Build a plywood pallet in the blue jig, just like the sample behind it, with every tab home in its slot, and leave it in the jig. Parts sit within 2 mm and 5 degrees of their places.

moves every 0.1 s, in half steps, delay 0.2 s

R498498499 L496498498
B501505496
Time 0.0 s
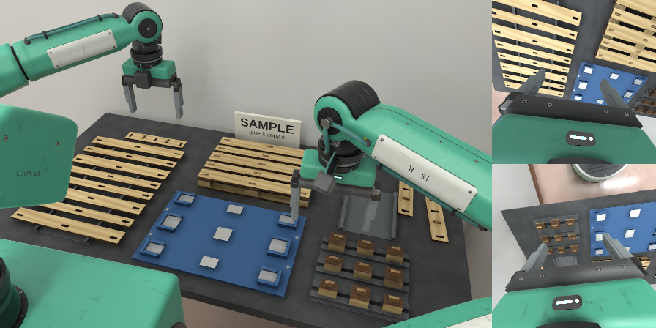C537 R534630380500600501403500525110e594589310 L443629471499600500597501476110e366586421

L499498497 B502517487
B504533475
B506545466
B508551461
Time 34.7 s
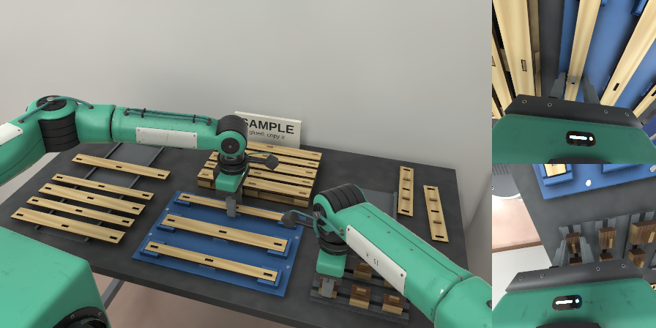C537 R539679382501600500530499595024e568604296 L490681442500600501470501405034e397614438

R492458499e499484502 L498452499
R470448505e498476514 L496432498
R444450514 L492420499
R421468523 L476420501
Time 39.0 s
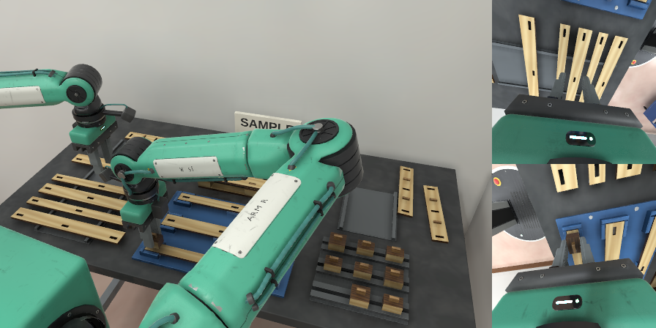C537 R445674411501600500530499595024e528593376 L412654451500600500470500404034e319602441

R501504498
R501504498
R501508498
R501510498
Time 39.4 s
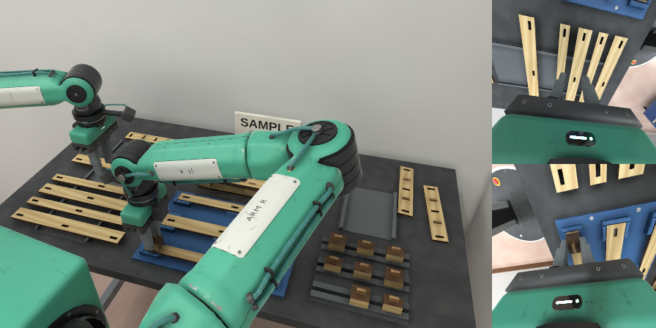C537 R445675411501600500530499595024e528594376 L412654451500600500470500404034e319602441

R501508498
hold
hold
R501502498500500500510
hold
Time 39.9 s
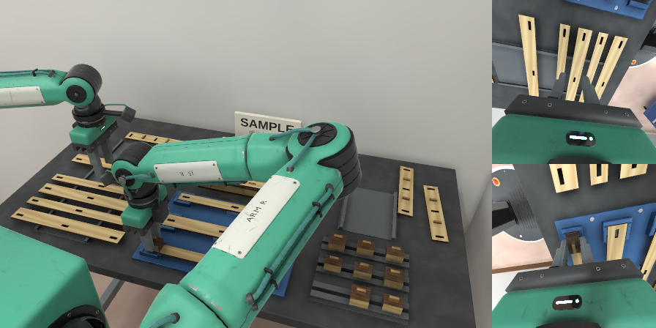C537 R445676411501600500530499595024e528595376 L412654451500600500470500404034e319602441

hold
hold
R502486496
R502462496
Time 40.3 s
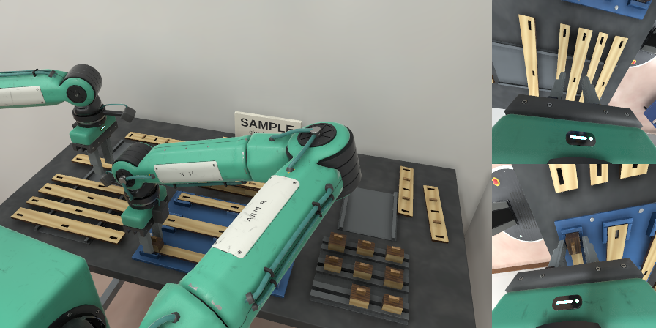C537 R445677411501600500530500595034e527595376 L412654451500600500470500404034e319602441

R513442499500500500516
R535432499e526462470
R564446498e545470454
R591472499e564492440
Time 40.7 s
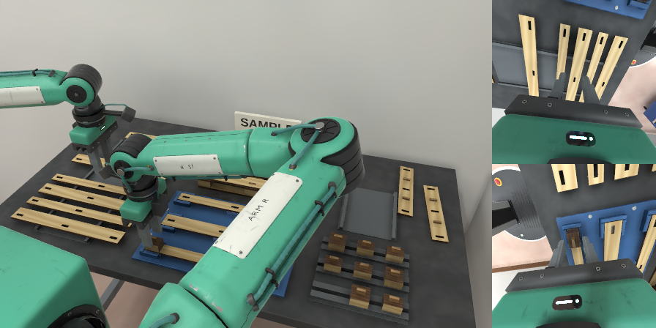C537 R446670411501600500530499595040e529591374 L411654451500600500470500404034e319602441

R610494500e569508433
R614500502e565512432
R612498501e559512431
R610498500e555512430
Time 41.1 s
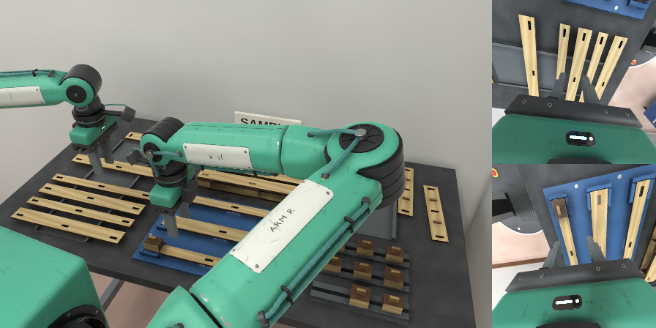C537 R465663411501600500530500595050e541588362 L412654451500600500470500404034e319602441

R610498500e547514433
R610500500e542514435
R612500501e537514437
R611498503500500500500e531514441
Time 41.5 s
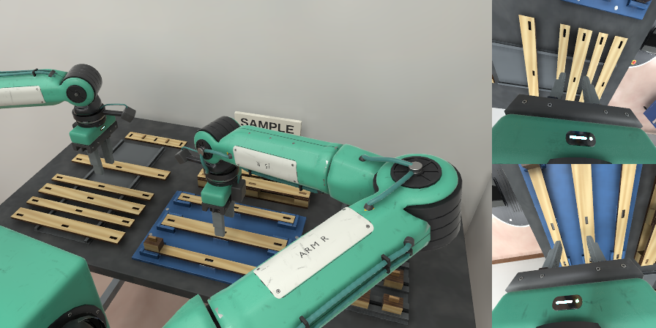C537 R489663412501600500530500595050e553590346 L412654451500600500470500404034e319602441

R610498502e527516446
R610498502e523514451
R610498502e518510458
R610498502e514508462
